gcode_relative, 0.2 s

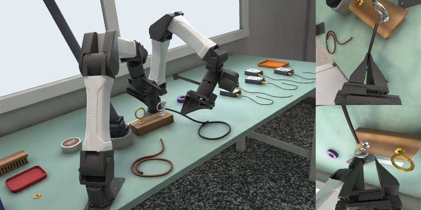R 97 164 87, -2 36 -93, -46 -83 -32, 34. L 219 137 62, -44 -41 -80, 21 82 -54, 5. Camera 407 -840 504, -26 89 -37, 97 23 -12

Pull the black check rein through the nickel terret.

T1 G91 G1 X-0.1 Y2.2 Z-2.2 A0.2 B0.0 C0.0 S34.0
T2 G91 G1 X0.0 Y0.0 Z0.0 A0.0 B0.0 C0.0 S0.0
